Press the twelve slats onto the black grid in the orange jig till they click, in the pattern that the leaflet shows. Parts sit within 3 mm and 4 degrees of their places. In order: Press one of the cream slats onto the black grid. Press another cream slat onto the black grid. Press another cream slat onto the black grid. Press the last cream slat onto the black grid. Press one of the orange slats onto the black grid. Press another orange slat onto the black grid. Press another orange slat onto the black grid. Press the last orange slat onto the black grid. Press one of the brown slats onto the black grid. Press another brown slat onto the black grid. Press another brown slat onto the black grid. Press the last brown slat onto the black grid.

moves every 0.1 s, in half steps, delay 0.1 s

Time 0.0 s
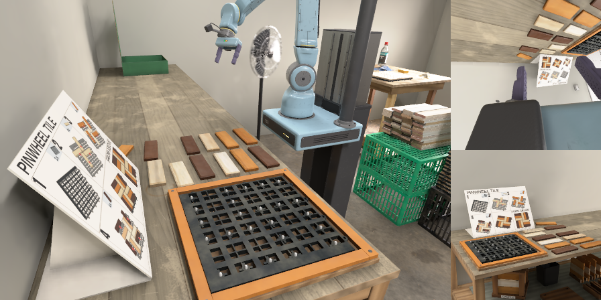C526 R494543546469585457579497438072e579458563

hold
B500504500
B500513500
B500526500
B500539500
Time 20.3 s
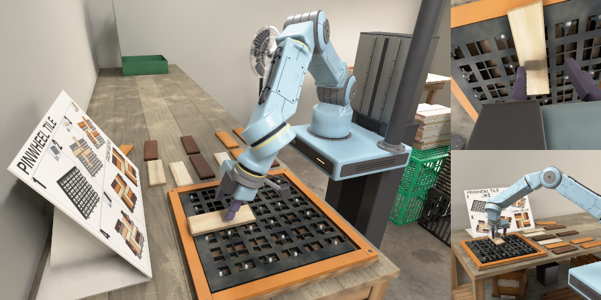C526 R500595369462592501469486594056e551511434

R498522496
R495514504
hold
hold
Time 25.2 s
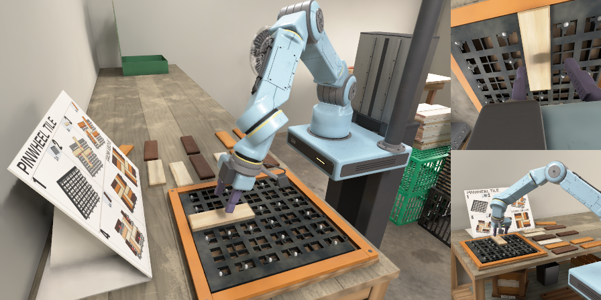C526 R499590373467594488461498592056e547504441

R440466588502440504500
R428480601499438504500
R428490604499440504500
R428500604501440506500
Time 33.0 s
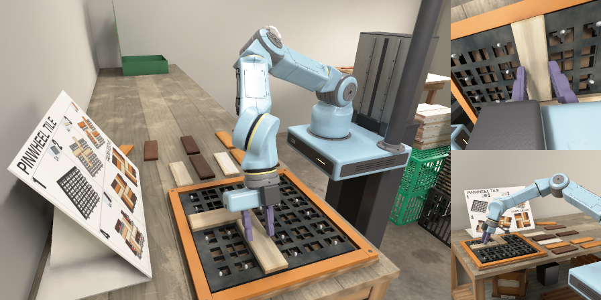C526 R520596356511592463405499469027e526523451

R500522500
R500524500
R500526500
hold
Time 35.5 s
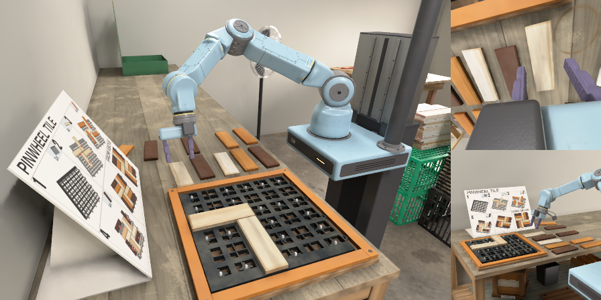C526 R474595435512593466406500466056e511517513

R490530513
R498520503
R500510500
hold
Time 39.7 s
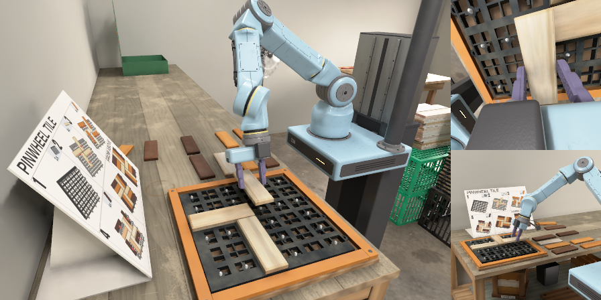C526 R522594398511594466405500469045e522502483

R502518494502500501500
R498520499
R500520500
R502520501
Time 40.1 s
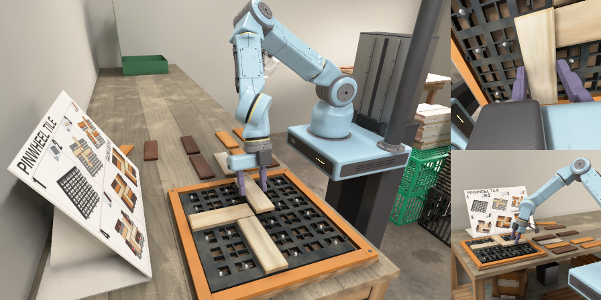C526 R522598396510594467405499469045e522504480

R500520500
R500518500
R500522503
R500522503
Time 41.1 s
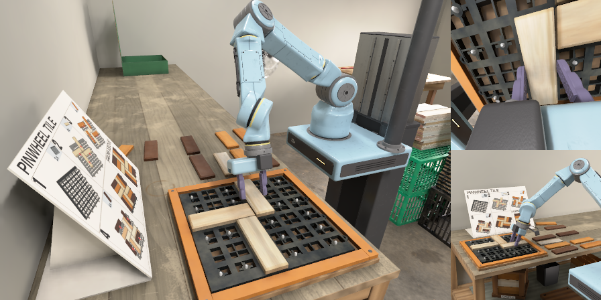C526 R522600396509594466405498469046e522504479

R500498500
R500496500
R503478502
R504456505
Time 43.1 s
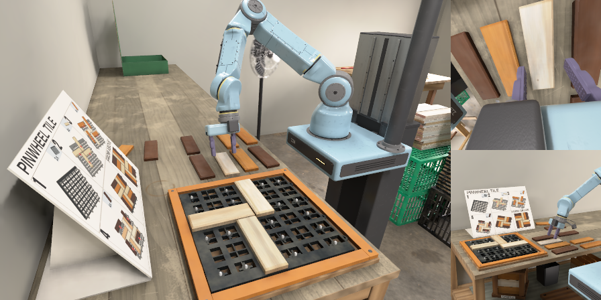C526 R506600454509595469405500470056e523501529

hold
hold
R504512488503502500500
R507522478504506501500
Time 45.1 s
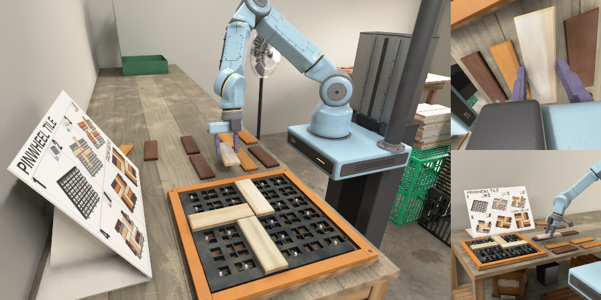C526 R508594446505595470402500482045e527494520

R545464402501552498500
R540476408500546500500
R537484413498544499500e547476406
R537488413498544499500e537490416
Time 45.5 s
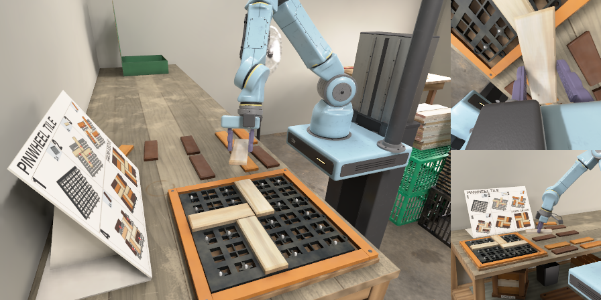C526 R516585428495595470401500515045e539481497

R536494415500544500500e537494413
R537498416500544500500e543496408
R537502416500544500500
R536504417500544500500
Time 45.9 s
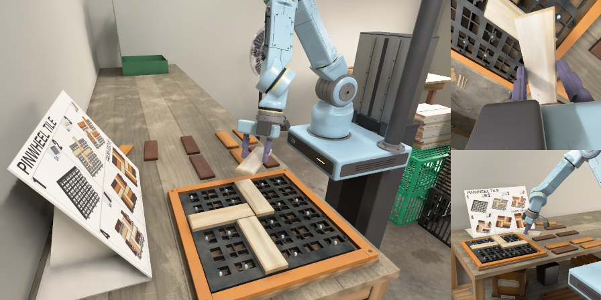C526 R524583407484595472413500549045e548479478

R537508413500546500500
R540512405500550500500
R538516409500550500500e536538407
R533522418500548500500
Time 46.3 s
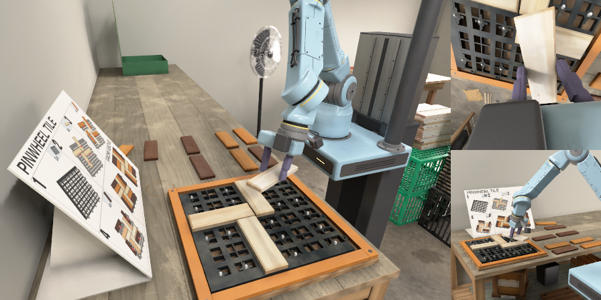C526 R532585388475595479435500576045e558483458

R526526435500544500500
R520524453500534500500
R511522471500524500500
R503518485500514500500
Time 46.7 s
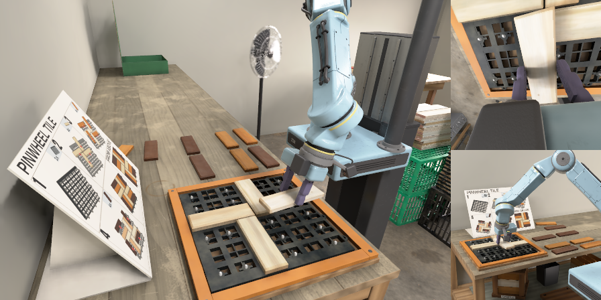C526 R537589374470594487460500592045e564491442

R502512494
R500506500
hold
hold
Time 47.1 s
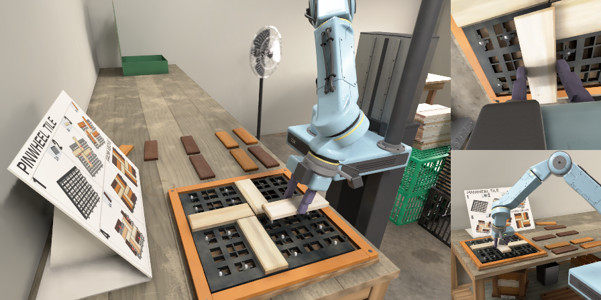C526 R538592371469594489468500595045e565494439

hold
R494506498
R486512495503502500500
R488516496
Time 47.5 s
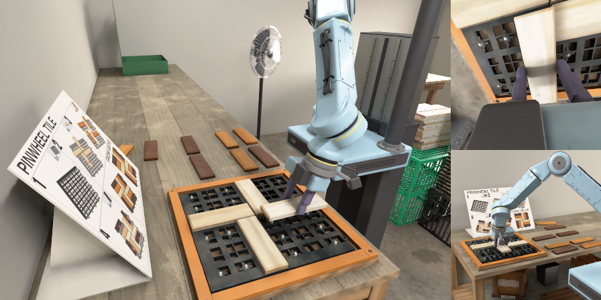C526 R537593371469595490468500595045e564494439

R495518496
R498518499
R498520499
R500520500
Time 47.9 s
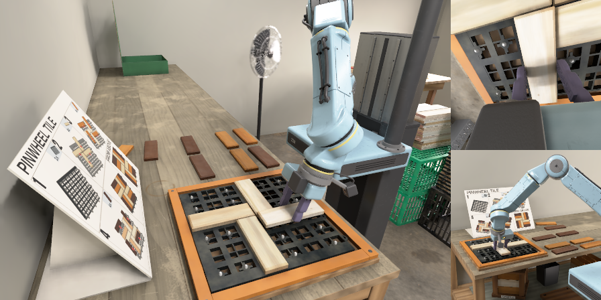C526 R536597370469595491469499595045e563497437

R502520501
R500520500
R499522502
R499524502
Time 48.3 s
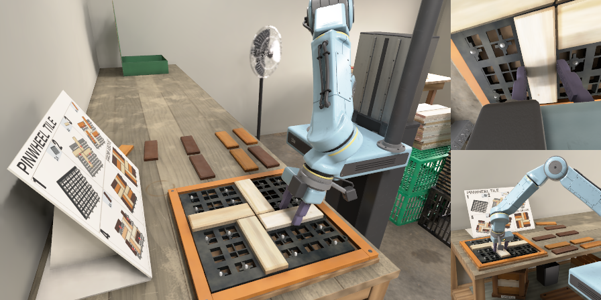C526 R536599370468594491469499595045e563499435

hold
hold
R499514502
R499504502500500497511
R499502502
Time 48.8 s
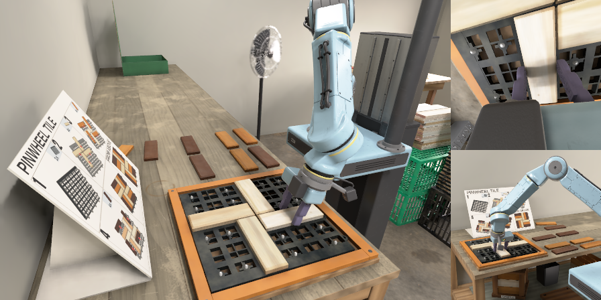C526 R536599370468594491469499595045e564499435

hold
hold
R499496502
R500478500
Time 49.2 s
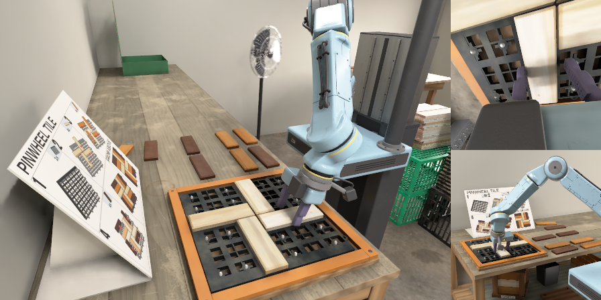C526 R536599370469595491469499595056e563498435

R500456500500502500500
R495444524500514500500
R488448553500526500500
R479456586500536500500e505448554
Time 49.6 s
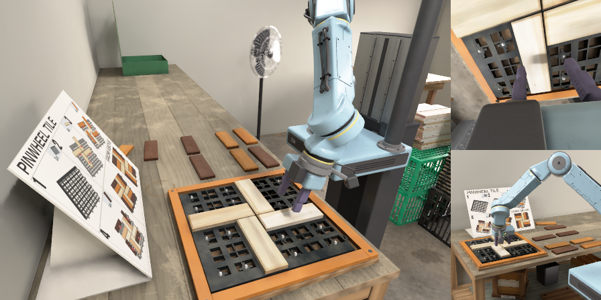C526 R535590374468595493476499597056e564494439

R476468609500544500500e505446561
R472480626501546498500
R476488627501542498500
R476494627500542500500
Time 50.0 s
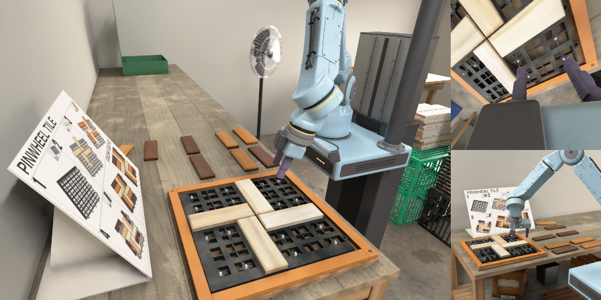C526 R530584398468595503507500600056e566482451

R475496628500542500500
R473500627501540498500
R474504630501540498500
R477506629503540500500
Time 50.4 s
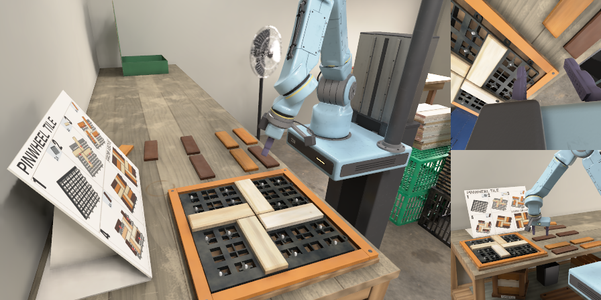C526 R525584425471595512537500593056e568474463

R477508625502538501500
R479510623500538500500e490486544
R479512626500538500500
R477516625500538500500
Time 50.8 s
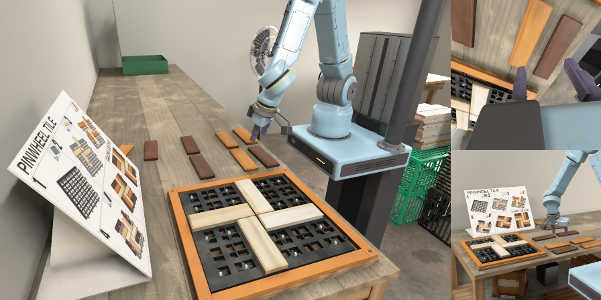C526 R521586453475595519562500578056e567470473

R479520623501538498500
R479524623501540498500
R481528620500540500500
R484530605500536500500
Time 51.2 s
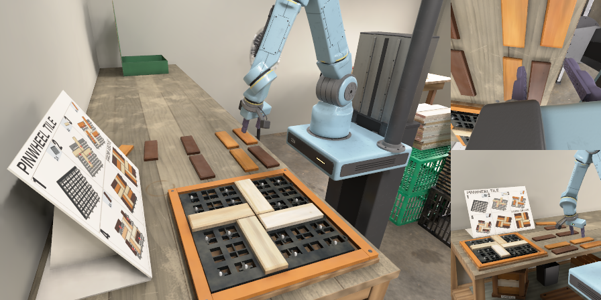C526 R517590480483595526582500557056e563470480

R486530587500532500500
R491532566500526500500
R494530545502520501500
R495526526502512501500
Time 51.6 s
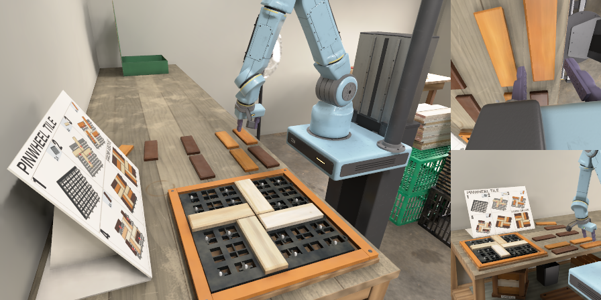C526 R515597498489595528593500538056e554473483

R496518512
R499510504500502500500
hold
hold
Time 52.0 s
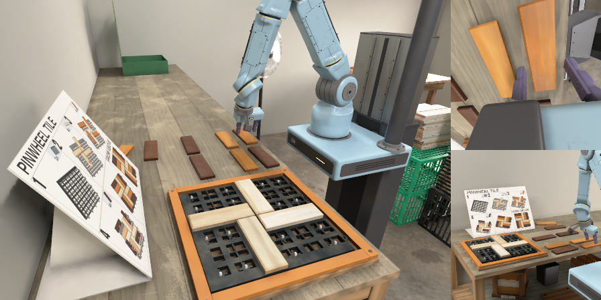C526 R514601500489595529594500534056e550477481

hold
R497508510500500497500
R493516520
R494520518e476516505
R500518510
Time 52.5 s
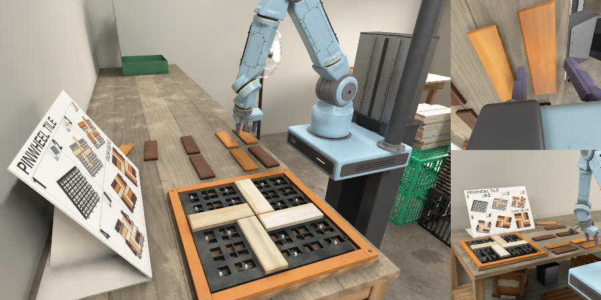C526 R514602502491595529594499533056e547478482

R502514504
R500506503500500500460
R502502501500500500460
R502500501500500500460
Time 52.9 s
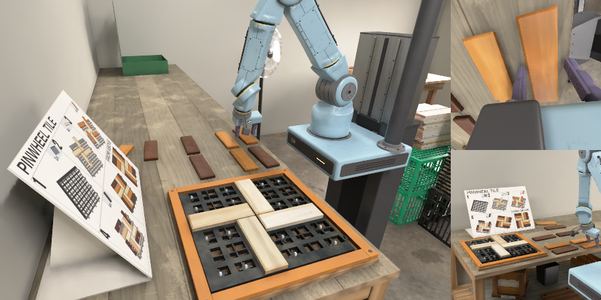C526 R514605504491595529594499533056e545480481

R500500500500500500460
R500500500500500500490
R500500500500500500490
R500496500500500500490
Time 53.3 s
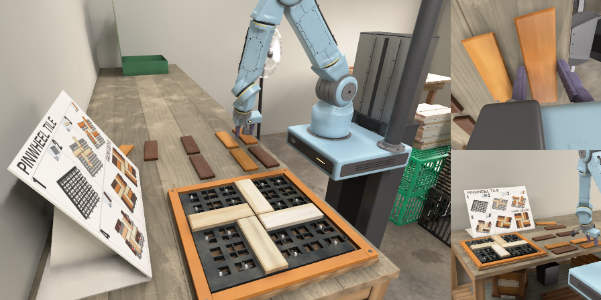C526 R514605504491595529594499533045e545480481

R500476500
R501456496500498500500
R502442477500490500500
R507436453500480500500
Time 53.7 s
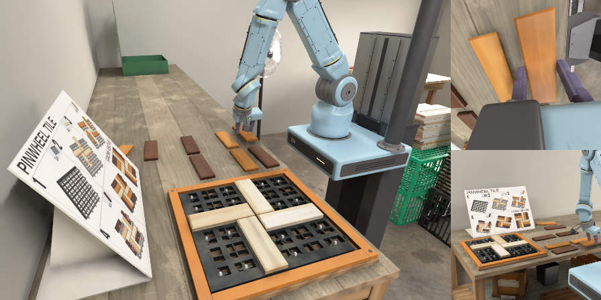C526 R514600503490595529594499534045e549476485

R514442421500470500500
R518454394500464500500
R521466377500462500500
R523476375500462500500
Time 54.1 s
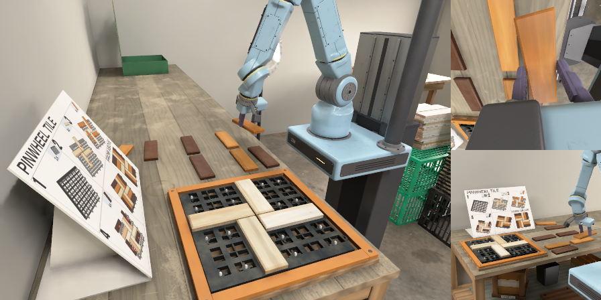C526 R516588488485595526585499552045e562469486

R524482373500464500500
R525486375500464500500
R527490373500464500500e508508466
R525494375498464499500
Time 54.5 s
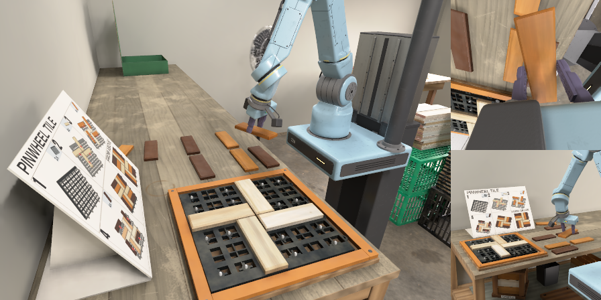C526 R521584460478595522568499574045e568468478

R525496375498466499500
R527496373500466500500
R528500371499464502500
R527502373497464500500
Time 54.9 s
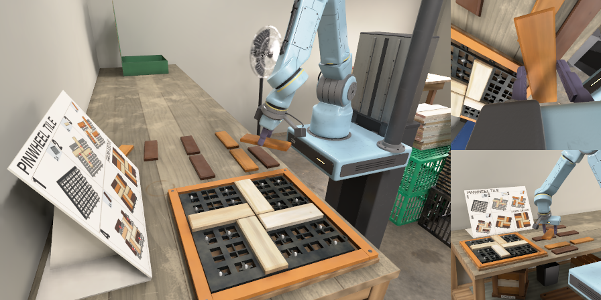C526 R526582433473595515546499589045e568472469

R527504373498464499500
R527506373500464500500
R527508376499464502500
R528508374497464500500e490544440
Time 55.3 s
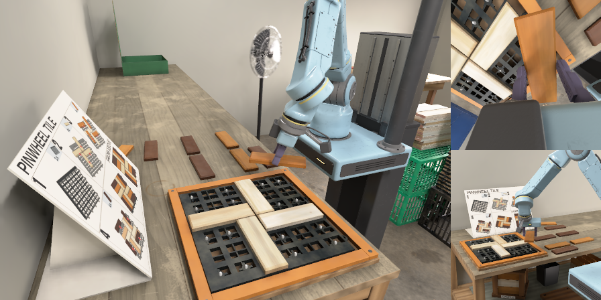C526 R531583408471595508524499597045e567479456

R528512374498464499500e487550441
R527516379498462499500
R528520389497462500500
R522520409499468502500
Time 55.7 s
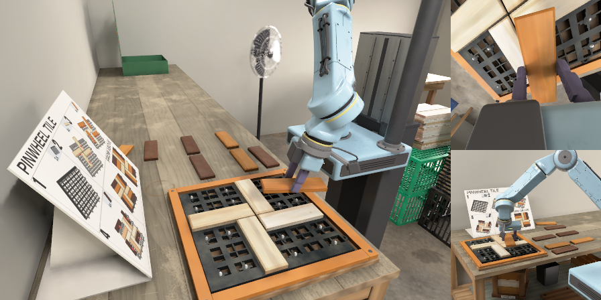C526 R537585381470595500497499600045e566489443

R517520430499472502500
R512520450497478500500
R507518470498486499500
R503514485500492500500
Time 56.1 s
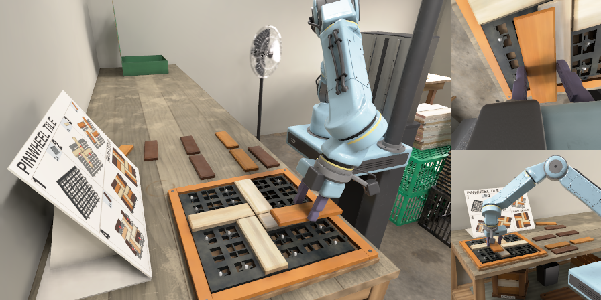C526 R541590362470595492474500597045e566499434

R502508494
hold
hold
R491506498
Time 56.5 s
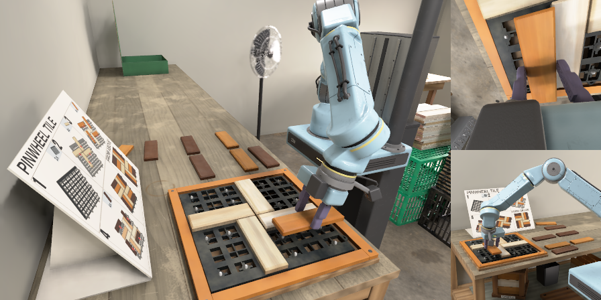C526 R542592359471595490469500595045e565501432

R486512495503500500500
R488518496
R494516498
R497514500
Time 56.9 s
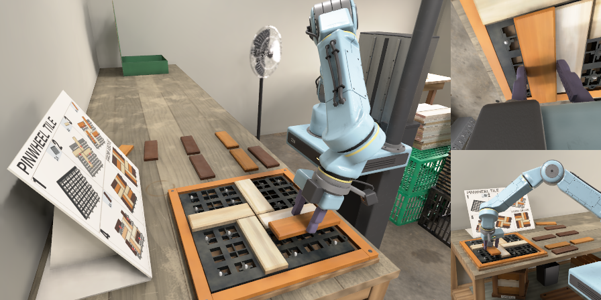C526 R540595358471595492469499595045e564503431

R498512499
R500508500
R500504500500502500510
R500502500500502500507
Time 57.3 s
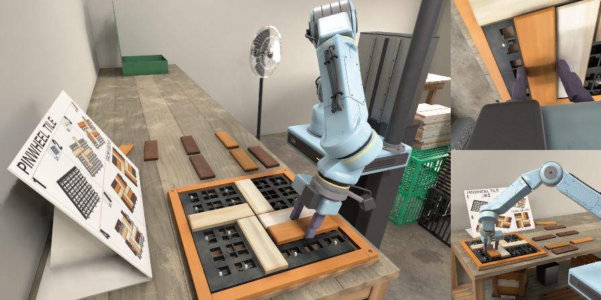C526 R540597358471595492469499595045e564504430

hold
hold
hold
R501494498
R500486500
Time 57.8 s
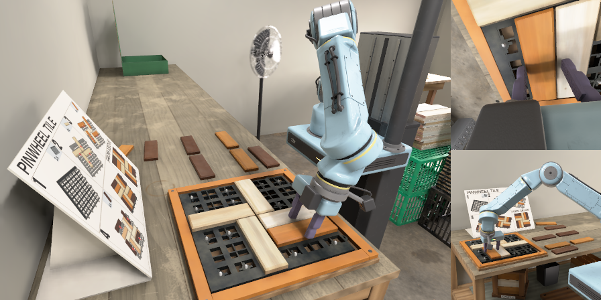C526 R540597358471595492470499595052e564505430

R498486506
R495494514500500500474
R494504511
R497510508
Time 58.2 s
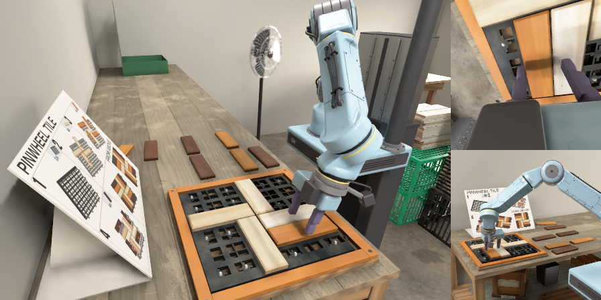C526 R539595360471595492470499595052e564503431

R498516503
R499518502
R500520500
R500524500
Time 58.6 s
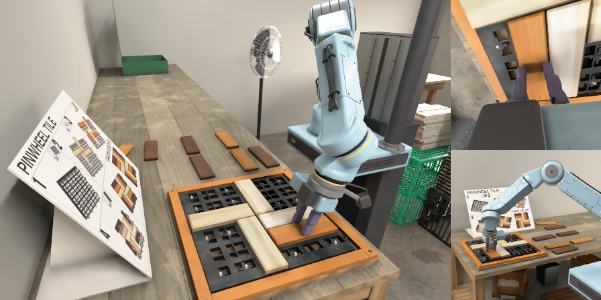C526 R539597361471595492470499595026e564503431

hold
hold
R500498500
R499474504e494486515
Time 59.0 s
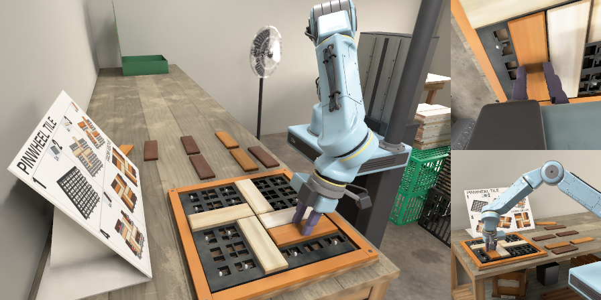C526 R539597361470595492470499595026e564503431

R489448524498512499500
R477440555497528500530
R466452587500538500500
R458466611502542501500
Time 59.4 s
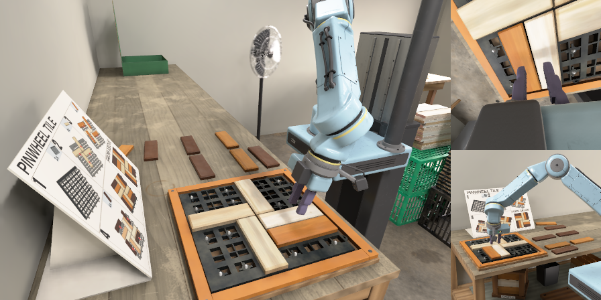C526 R536588369470595495483500599026e564497437

R454478623502544501500
R455486626500544500500
R456492627500542500500e491458563
R456496627502540501500
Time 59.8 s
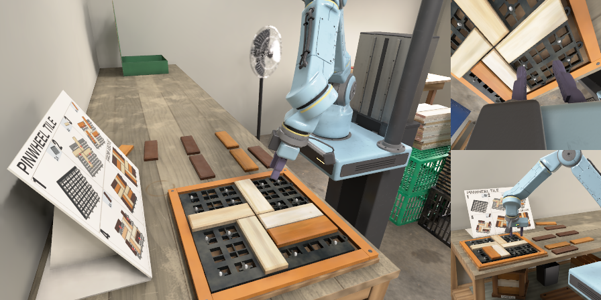C526 R526583395469595505515500599046e564484450

R455500628502540501500
R455502628501540498500
R457504625501538498500
R457508625502538501500
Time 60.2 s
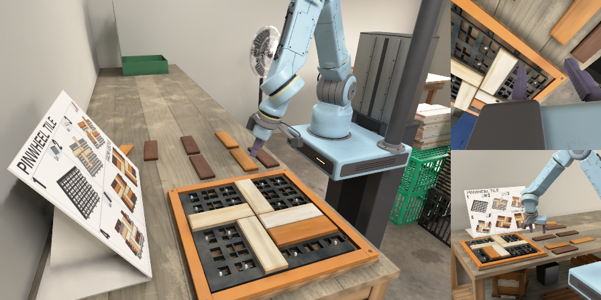C526 R517583423472595514544500590056e562477462

R459510626502538501500
R458512628502540501500
R460516625500540500500e475496541
R460518625500538500500e469500542
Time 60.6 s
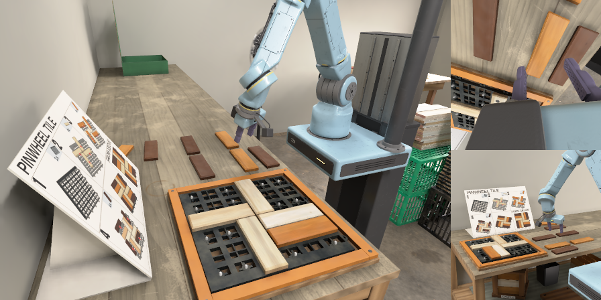C526 R509586451477595522568500573056e560474472

R460522625502538501500e465506537
R463528621502540501500
R468530603500536500500
R475532588500532500500
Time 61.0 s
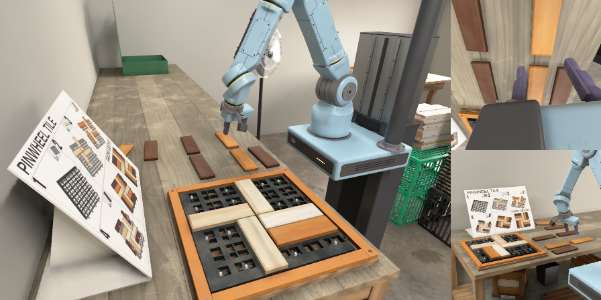C526 R502590475483595527584500554056e553475480

R480532567502526501500
R486530547503522500500
R491526526501514498500
R496518512
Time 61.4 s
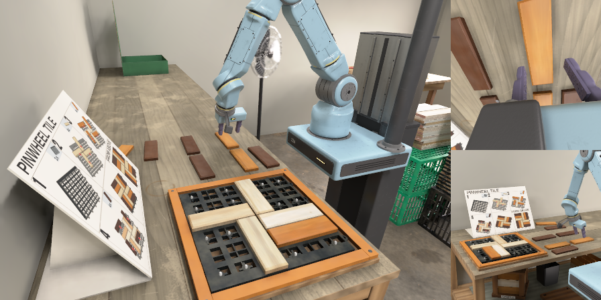C526 R497597490489595531594500535056e545480483

R499510504
hold
R500500500
hold
R499502502
R494512511
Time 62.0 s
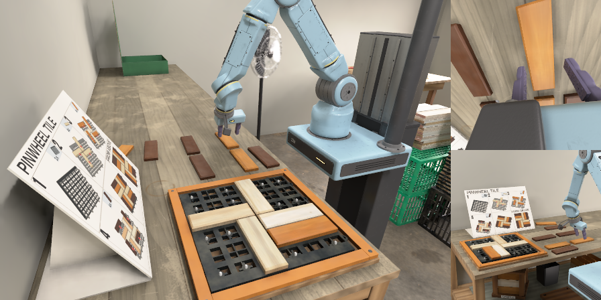C526 R497600492490595531594499533056e543481482

R491522518
R494526518501500498500
R497520510
R501512506
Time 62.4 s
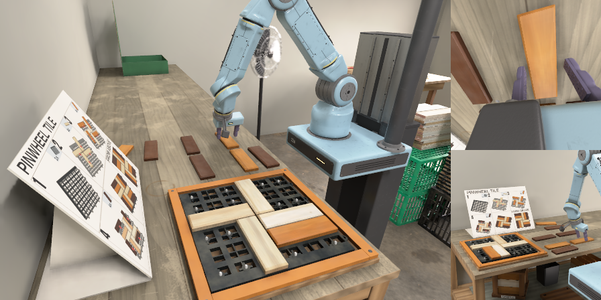C526 R496603495490595531594499533056e539484482

R502506501500500500460
R502502501500500500460
R500500500500500500460
R500500500500500500460
